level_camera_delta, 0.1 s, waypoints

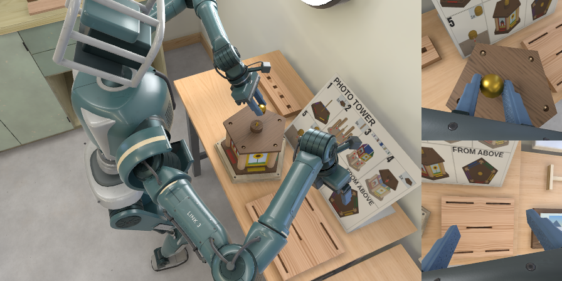R 299 784 380, 37 93 -1, 58 -24 -78, 96. L 153 829 681, 53 83 -19, -34 1 -94, 31. Base. Camera 1052, -1 83 56, 100 1 0

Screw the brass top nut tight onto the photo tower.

R499500501500500500500 L493493479500496500490 B500500500
